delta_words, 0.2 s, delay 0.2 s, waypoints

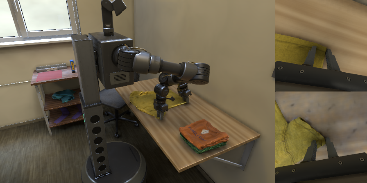R 147 708 995, 0 100 0, 45 0 -89, 27. L 383 706 1212, 32 94 14, 45 -2 -89, 29. Base. Camera 723, -1 45 89, 100 1 0

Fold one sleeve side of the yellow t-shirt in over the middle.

R right 1 down 3 near 1 cw 1 close 6 L right 1 down 2 tipaway 0 close 6 B500500500
